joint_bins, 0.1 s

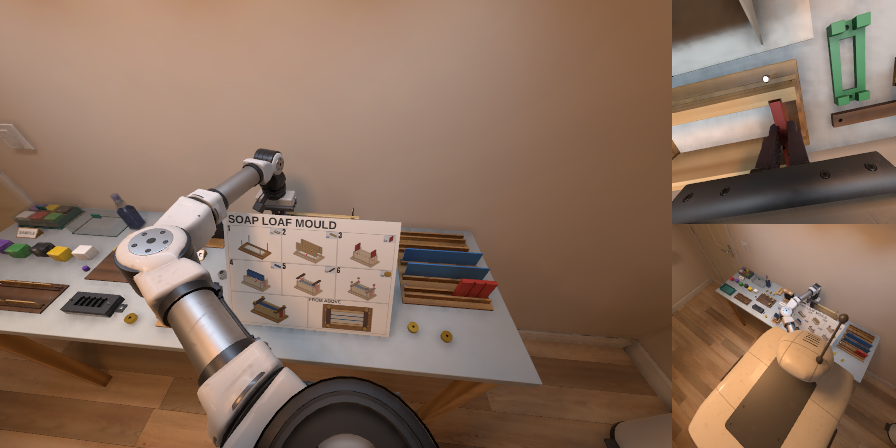R joints -60 95 96 74 83 86 -14, 805 244 954, -1 0 -100, 0 100 0, 11. Torso joints 690. Base. Camera 252 8 1487, 73 7 -68, 10 -100 0

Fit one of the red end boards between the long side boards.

128 128 128 128 128 128 128 58 128 128 128 128
